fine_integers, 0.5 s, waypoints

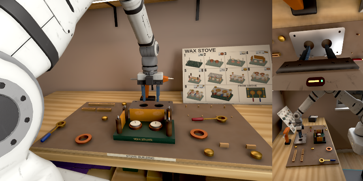R 672 -24 64, 0 0 -100, 14 -99 0, 52. Base. Camera -13 -204 329, 90 33 -30, 32 -94 -6
67236,-2430,6378,-31326,-2188,17,5183,0,0,0

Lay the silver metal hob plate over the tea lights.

67232,-2443,3197,-31272,-2194,-213,1183,-14,0,0
